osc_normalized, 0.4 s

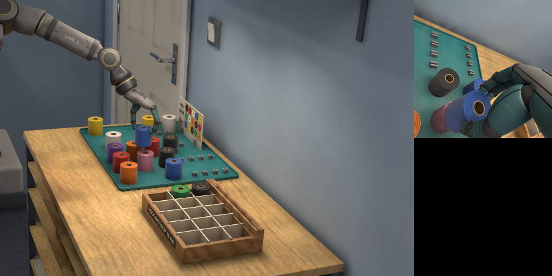R 533 15 128, 0 1 -100, 75 -66 -1, 41, tips 13 11 105, 18 65 105, 3 65 105. Base. Camera -74 -1741 803, 39 85 -35, 92 -39 7

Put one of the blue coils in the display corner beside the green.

[-0.098, -0.577, 0.007, 0.003, -0.001, -0.056, 0.34, 0.000, 0.000, 0.000, 0.000, 0.000, 0.000, 0.000, 0.000, 0.000, 0.000, 0.000, 0.000]
